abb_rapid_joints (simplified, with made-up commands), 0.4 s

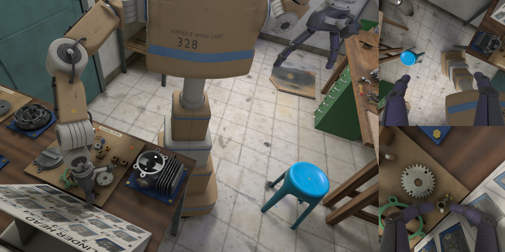R joints 81 30 -123 54 -54 14 109, 460 -390 13, 0 0 -100, 98 19 0, 26, tips 0 -22 130, 0 21 130. L joints 164 11 -140 94 -63 69 -115, 345 220 485, 0 0 -100, 0 -100 0, 126, tips 0 75 146, 0 -74 147. Torso joints 635. Base. Camera 841 -165 790, -66 14 -74, 9 99 10
T_ROB_R: MoveAbsJ [81.5,30.1,-123.1,53.6,-54.3,14.4,109.3], v10, fine, tool0;
T_ROB_R: g_MoveTo 26.5;
T_ROB_R: Set_thumb [0.0,-22.0,130.3];
T_ROB_R: Set_index [0.0,21.1,130.5];
T_ROB_L: MoveAbsJ [164.1,10.6,-140.2,93.5,-63.4,69.5,-114.5], v10, fine, tool0;
T_ROB_L: g_MoveTo 126.1;
T_ROB_L: Set_thumb [0.0,74.5,146.0];
T_ROB_L: Set_index [0.0,-74.1,146.5];
Set_torso [635.1];
Set_base [0.0,0.0,0.0];

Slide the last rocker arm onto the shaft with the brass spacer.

T_ROB_R: MoveAbsJ [81.3,30.1,-123.1,53.5,-54.0,14.2,109.3], v10, fine, tool0;
T_ROB_R: g_MoveTo 16.3;
T_ROB_R: Set_thumb [0.0,-16.0,130.3];
T_ROB_R: Set_index [0.0,16.1,130.5];
